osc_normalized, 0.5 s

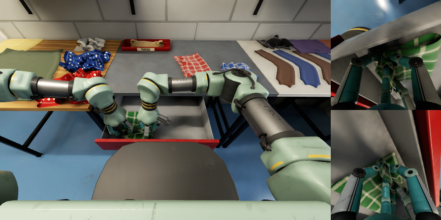R 371 84 693, -25 14 -96, -43 87 24, 12, tips 0 -15 146, 11 7 146, -12 7 146. L 385 192 690, -6 -13 -99, 98 16 -8, 25, tips 0 21 147, 18 -10 147, -19 -10 147. Base. Head 0 52. Camera 101 2 1204, 62 0 -79, 0 -100 0

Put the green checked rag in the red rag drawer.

[0.000, 0.000, 0.000, 0.000, 0.000, 0.000, 0.65, 0.000, -0.020, -0.002, 0.027, 0.015, 0.006, -0.017, 0.005, -0.001, -0.021, 0.001, -0.002, 0.000, 0.000, 0.000, 0.41, 0.000, 0.047, -0.002, 0.049, -0.023, -0.003, -0.020, -0.015, -0.004, 0.000, 0.000, 0.000, 0.000, 0.000]
